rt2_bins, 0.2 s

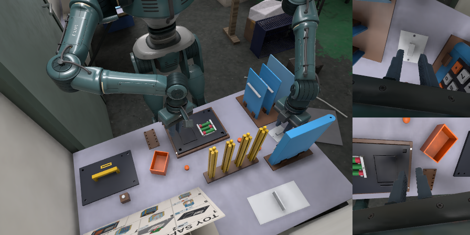R 451 -126 134, 5 -16 -99, 30 -94 16, 18. L 555 274 51, 0 0 -100, 99 14 0, 28. Base. Camera 843 -202 768, -57 13 -81, 35 93 -10

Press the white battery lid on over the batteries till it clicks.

0 138 107 138 139 131 76 213 128 128 126 128 128 128 190 128 128 128
